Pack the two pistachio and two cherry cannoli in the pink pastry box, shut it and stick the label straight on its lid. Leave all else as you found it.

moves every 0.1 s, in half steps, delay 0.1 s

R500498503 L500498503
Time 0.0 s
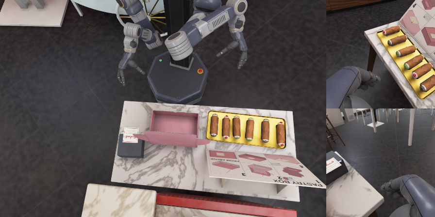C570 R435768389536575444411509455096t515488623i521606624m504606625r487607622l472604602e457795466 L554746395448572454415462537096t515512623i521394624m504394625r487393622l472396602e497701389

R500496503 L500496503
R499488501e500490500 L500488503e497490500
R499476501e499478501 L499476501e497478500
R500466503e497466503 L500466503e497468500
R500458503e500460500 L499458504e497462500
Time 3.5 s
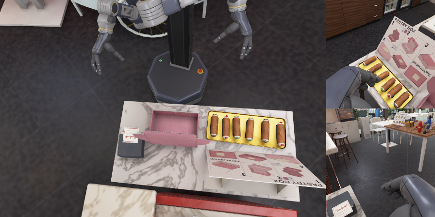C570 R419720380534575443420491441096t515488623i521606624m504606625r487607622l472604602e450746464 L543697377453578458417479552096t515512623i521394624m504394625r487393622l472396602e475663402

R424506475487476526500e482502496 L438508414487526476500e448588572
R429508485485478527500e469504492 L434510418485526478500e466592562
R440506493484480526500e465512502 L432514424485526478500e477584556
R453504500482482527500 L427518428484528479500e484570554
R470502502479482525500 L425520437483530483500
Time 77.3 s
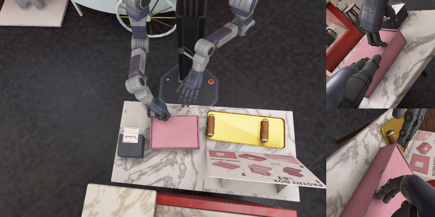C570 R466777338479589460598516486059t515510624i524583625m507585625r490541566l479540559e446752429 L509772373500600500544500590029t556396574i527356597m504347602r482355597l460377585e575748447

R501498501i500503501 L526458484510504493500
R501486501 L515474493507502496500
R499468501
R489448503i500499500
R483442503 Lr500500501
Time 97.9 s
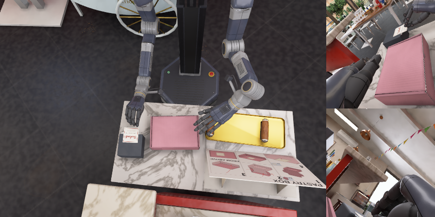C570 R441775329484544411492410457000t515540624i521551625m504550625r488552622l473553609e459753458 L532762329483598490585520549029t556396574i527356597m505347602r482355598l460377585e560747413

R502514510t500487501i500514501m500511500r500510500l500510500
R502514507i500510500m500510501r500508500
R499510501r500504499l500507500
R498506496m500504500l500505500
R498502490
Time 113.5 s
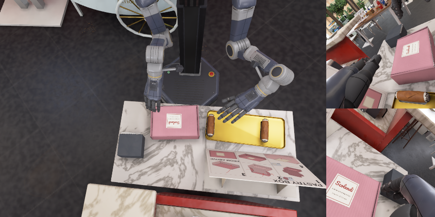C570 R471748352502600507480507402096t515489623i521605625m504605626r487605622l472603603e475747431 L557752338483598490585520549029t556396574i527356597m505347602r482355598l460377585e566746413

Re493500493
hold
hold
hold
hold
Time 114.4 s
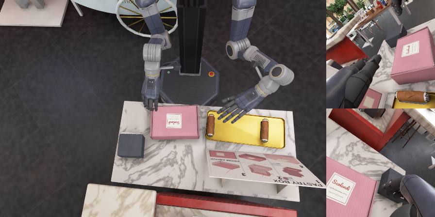C570 R470747352502600507480507402096t515488623i521606624m504606626r487607622l473602604e474747430 L557752338483598490585520549029t556396574i527356597m505347602r482355598l460377585e566746413

done
